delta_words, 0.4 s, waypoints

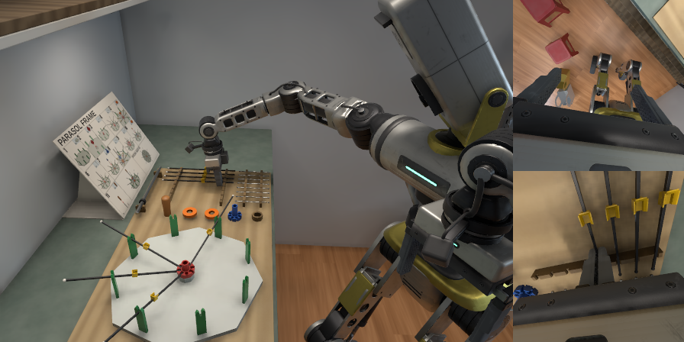R -109 671 1033, 14 99 0, 2 0 100, 2. L 258 379 315, 0 100 0, -43 0 90, 110. Base. Camera 701, 2 52 86, 100 -3 0

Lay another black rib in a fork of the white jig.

R left 1 up 42 near 1 tipaway 0 close 2 B500500500
